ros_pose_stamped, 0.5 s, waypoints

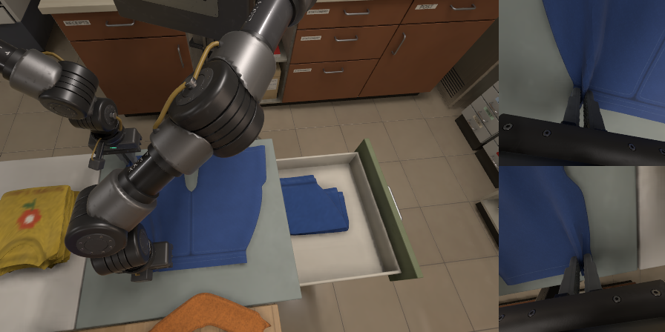R 415 -80 866, 0 0 -100, 42 -91 0, 9. L 644 120 866, 1 -2 -100, -42 91 -2, 8. Base. Camera 652 338 1523, -44 -12 -89, -31 95 3
right_pose: {position: {x: 0.4148, y: -0.0801, z: 0.8665}, orientation: {x: 0.977, y: 0.215, z: 0.001, w: 0.001}}
right_gripper: {position: 0.0086}
left_pose: {position: {x: 0.6439, y: 0.1200, z: 0.8662}, orientation: {x: -0.216, y: 0.976, z: -0.009, w: 0.002}}
left_gripper: {position: 0.0075}
base: {forward: 0.0000, left: 0.0000, turn_left: 0.000}

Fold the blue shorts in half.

right_pose: {position: {x: 0.4106, y: -0.0691, z: 0.9094}, orientation: {x: 0.977, y: 0.211, z: 0.001, w: 0.015}}
right_gripper: {position: 0.0043}
left_pose: {position: {x: 0.6411, y: 0.1285, z: 0.8846}, orientation: {x: -0.217, y: 0.973, z: -0.081, w: 0.017}}
left_gripper: {position: 0.0073}
